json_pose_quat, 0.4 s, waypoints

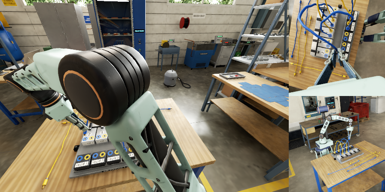R 412 327 262, 13 -26 -96, -90 -44 0, 8. Base. Head -12 33. Camera 7 117 670, 82 -17 -55, -20 -98 0
{"arm": {"position": [0.412, 0.327, 0.262], "rotation": [0.078, 0.838, -0.526, 0.127], "gripper": 0.008}, "base": [0.000, 0.000, 0.000], "head": [-0.202, 0.584]}

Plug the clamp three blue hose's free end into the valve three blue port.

{"arm": {"position": [0.377, 0.266, 0.157], "rotation": [0.188, 0.752, -0.580, 0.251], "gripper": 0.000}}
